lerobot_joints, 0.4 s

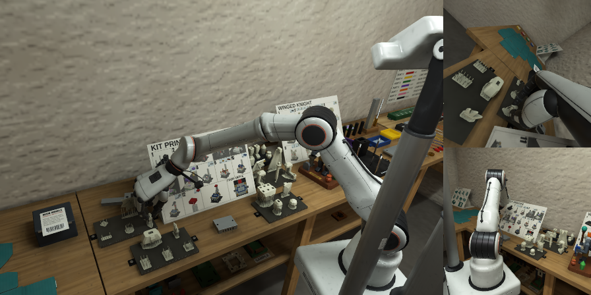R joints -55 37 83 37 41 -99, 397 658 62, 15 10 -98, -29 95 6, 0, tips 21 52 176, 25 81 178, 8 61 96, -14 57 86, -30 57 77. Torso joints 441. Base. Camera -479 646 853, 83 -22 -51, -22 -97 6
{"j1.pos": -54.9, "j2.pos": 37.5, "j3.pos": 82.7, "j4.pos": 36.6, "j5.pos": 40.8, "j6.pos": -99.4, "grip.pos": 0, "thumb_x.pos": 21.1, "thumb_y.pos": 52.1, "thumb_z.pos": 176.2, "index_x.pos": 25.0, "index_y.pos": 81.3, "index_z.pos": 178.0, "middle_x.pos": 8.1, "middle_y.pos": 61.0, "middle_z.pos": 96.5, "ring_x.pos": -13.9, "ring_y.pos": 57.3, "ring_z.pos": 85.8, "little_x.pos": -29.9, "little_y.pos": 57.1, "little_z.pos": 77.4, "t1.pos": 441.0, "forward.pos": 0.0, "left.pos": 0.0, "turn_left.pos": 0.0}

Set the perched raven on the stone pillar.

{"j1.pos": -55.0, "j2.pos": 36.9, "j3.pos": 82.5, "j4.pos": 35.7, "j5.pos": 41.4, "j6.pos": -98.7, "grip.pos": 0, "thumb_x.pos": 23.3, "thumb_y.pos": 68.8, "thumb_z.pos": 170.6, "index_x.pos": 25.9, "index_y.pos": 65.4, "index_z.pos": 172.0, "middle_x.pos": 9.4, "middle_y.pos": 61.7, "middle_z.pos": 91.2, "ring_x.pos": -13.9, "ring_y.pos": 58.2, "ring_z.pos": 81.8, "little_x.pos": -30.2, "little_y.pos": 58.6, "little_z.pos": 73.4, "t1.pos": 441.1, "forward.pos": 0.0, "left.pos": 0.1, "turn_left.pos": 0.0}
